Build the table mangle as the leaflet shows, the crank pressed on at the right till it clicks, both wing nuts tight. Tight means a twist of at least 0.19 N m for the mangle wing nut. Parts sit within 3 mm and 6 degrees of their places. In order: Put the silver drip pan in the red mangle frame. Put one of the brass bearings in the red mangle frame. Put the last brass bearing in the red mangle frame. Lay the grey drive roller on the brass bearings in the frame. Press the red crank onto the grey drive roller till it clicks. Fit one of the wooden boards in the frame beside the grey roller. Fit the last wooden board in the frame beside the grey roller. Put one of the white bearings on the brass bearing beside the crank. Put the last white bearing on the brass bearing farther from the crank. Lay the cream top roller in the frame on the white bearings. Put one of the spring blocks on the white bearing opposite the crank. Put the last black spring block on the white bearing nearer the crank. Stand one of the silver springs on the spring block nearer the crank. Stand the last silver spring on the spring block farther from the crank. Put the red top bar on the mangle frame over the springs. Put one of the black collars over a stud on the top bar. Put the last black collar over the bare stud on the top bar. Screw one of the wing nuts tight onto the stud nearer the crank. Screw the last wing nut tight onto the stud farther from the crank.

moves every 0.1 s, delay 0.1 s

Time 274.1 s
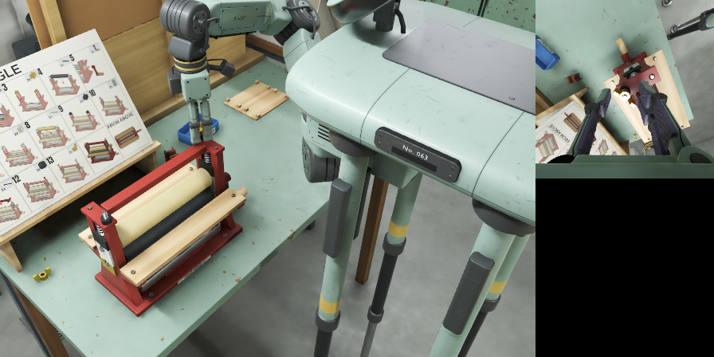C542 R467663469500600500552500415044e517637535

R500500500500487500500
hold
R500500500500501500460
R500500500500501500460
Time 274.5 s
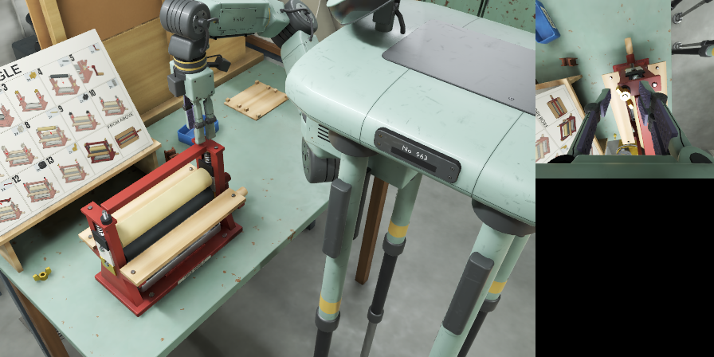C542 R467663469500600500561500421044e517637535

R500500500500500500460
R500500500500500500460
hold
hold
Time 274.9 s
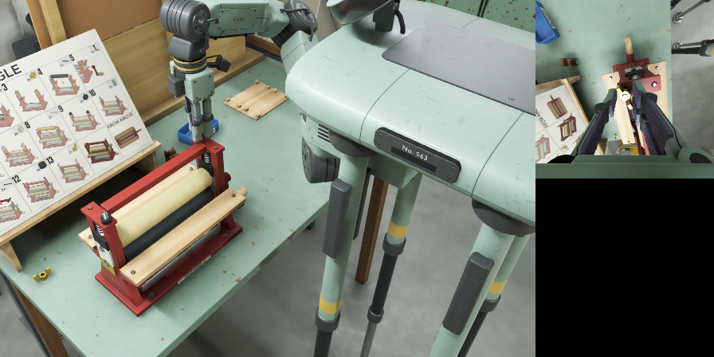C542 R467663469500600500561500421016e517637535

hold
hold
hold
hold
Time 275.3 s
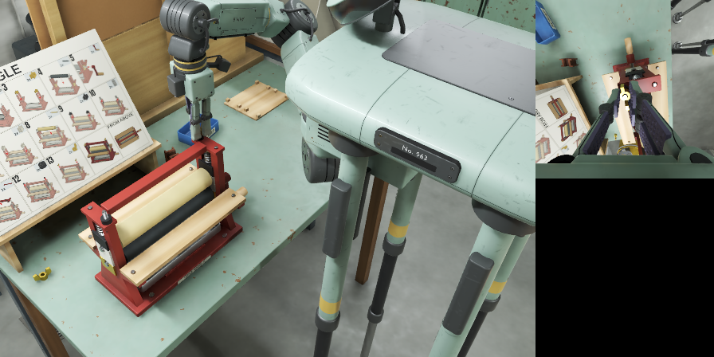C542 R467663469500600500561500421014e517637535

R500500500500503500500
R500500500500522500500
R500500500500542500500e524473494
R500500500500552500500
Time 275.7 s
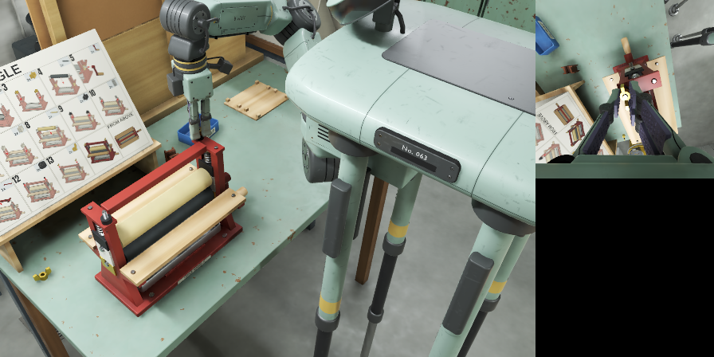C542 R467663469500600500534500406013e522632534

R500500500500553500500
R500500500500552500500e514483493
R500500500500553500500e505494497
R500500500500553500500e501499499
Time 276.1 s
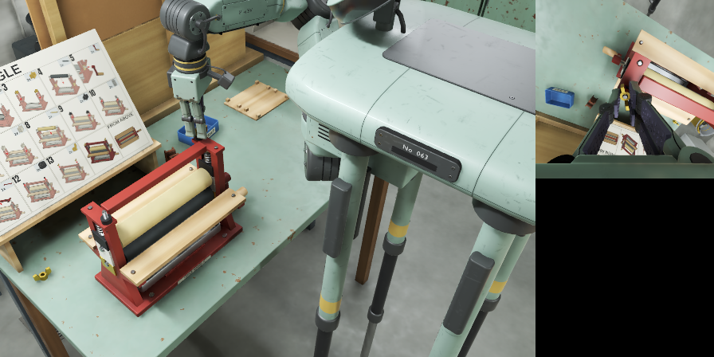C542 R467663469500600500458500409013e529623531

R500500499500553500500e498501500
R500500499500553500500e496503501
R499500499500552500500e498501500
R499500499501554500500e498501501
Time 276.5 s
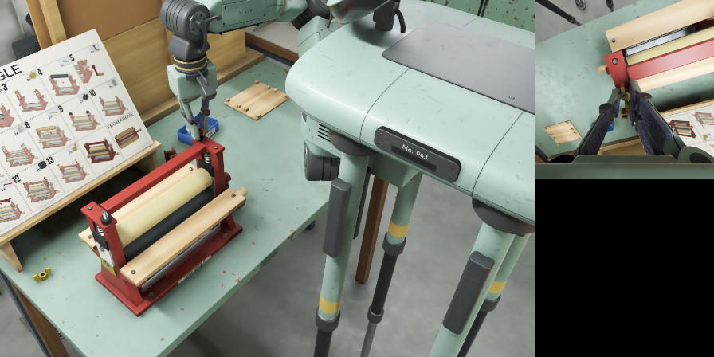C542 R467663469501600500406501465013e529624531

R499500499501553501500e501498499
R499500500500553501500e501500500
R499500500500553501500e499502501
R499500500500554501500e499501500
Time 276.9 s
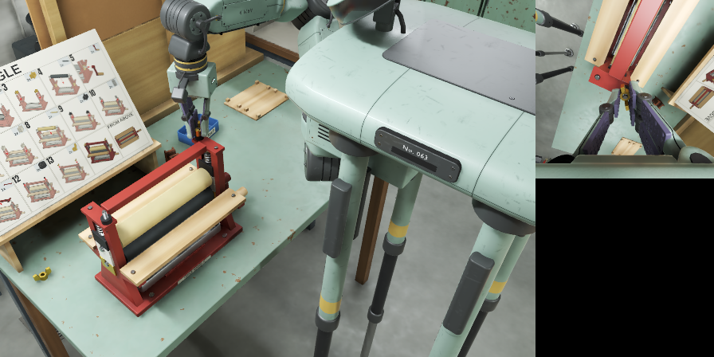C542 R467664469501600500409501542013e529624531

R498500500500553501500e500500500
R498500500501553501500e498501500
R498500500501553501500e499500500
R498500500500553501500e499500500
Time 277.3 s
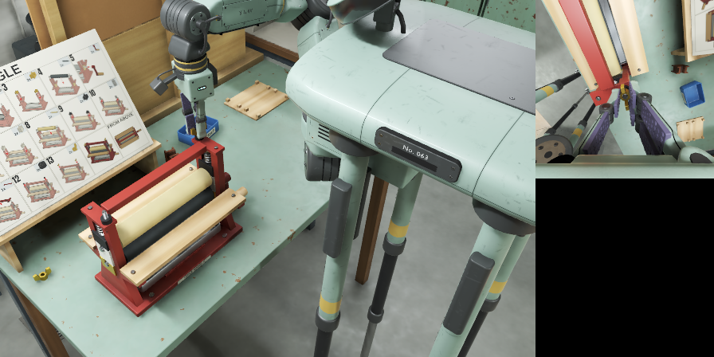C542 R467664469501600500464500593013e529624531

R499500501500553501500e502497498
R499500501501552500500e501498499
R499500501501553500500e498502501
R499500501501553500500e499501501
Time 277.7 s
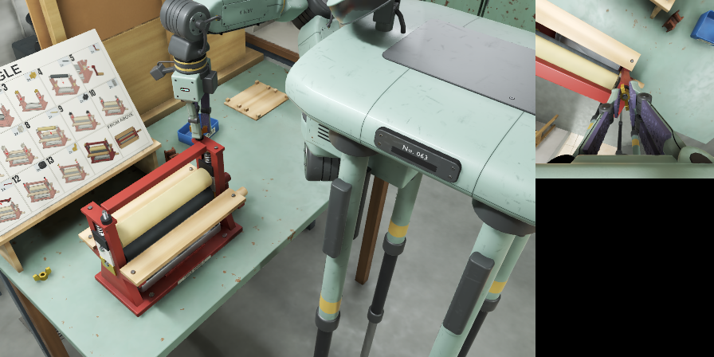C542 R467664469501600500540500592013e529624531

R499500501501554500500e500500500
R499500501501553500500e499500500
R499500501501553500500e500499500
R500500501501553500500e499500500
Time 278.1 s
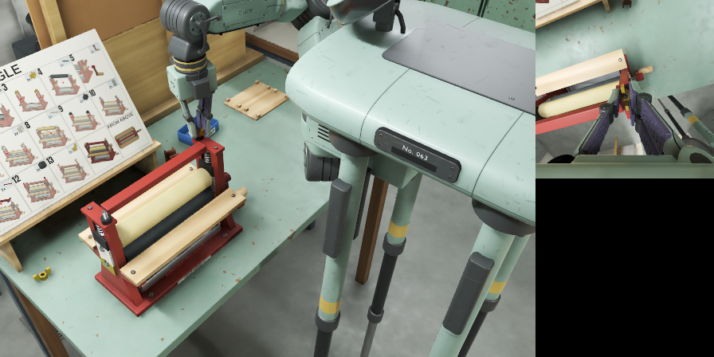C542 R467664469500600500593500537013e529624531

R500500501501554500500e504494497
R500500501501554500500
R500500501501550500500e512483491
R500500501501531500500e502496497
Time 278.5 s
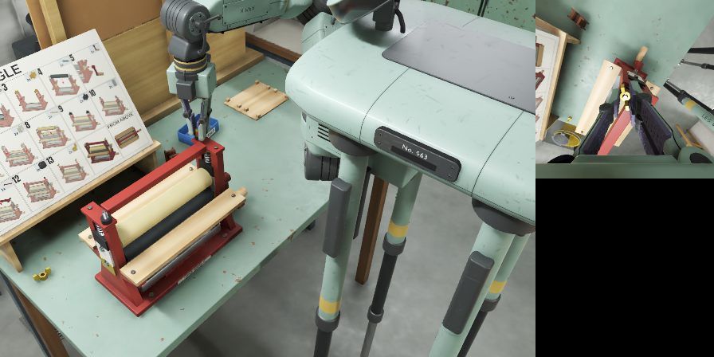C542 R467664469500600500592500461013e533619529

hold
R500500500500502500500
hold
hold
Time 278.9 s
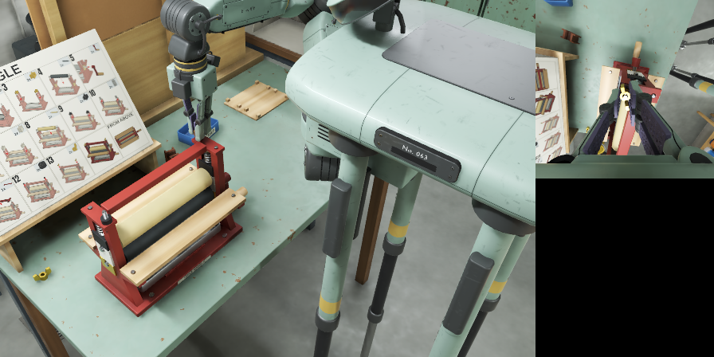C542 R467664469500600500588500452013e533619529

R500500500500500500531
hold
hold
hold
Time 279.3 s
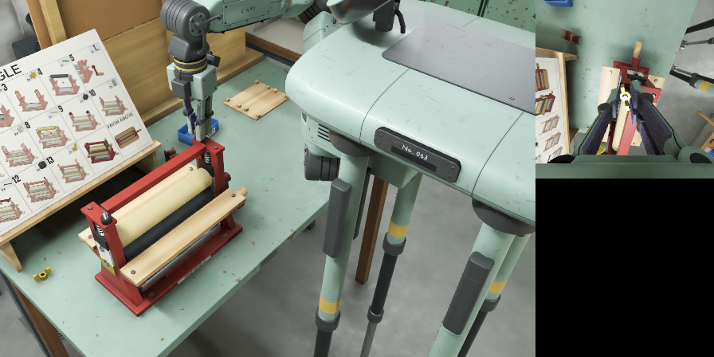C542 R467664469500600500588500452024e533619529

hold
hold
hold
hold
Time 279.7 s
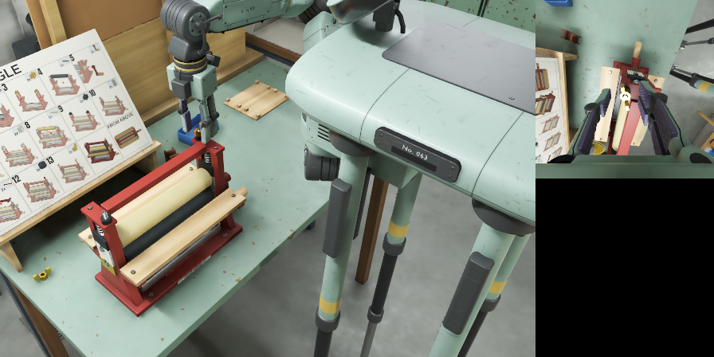C542 R467664469500600500588500452045e533619529

R500500500500496500500
R500500500500478500500
R500500500500459500500e478527514
R500501500500450500500
R500501500500447500500
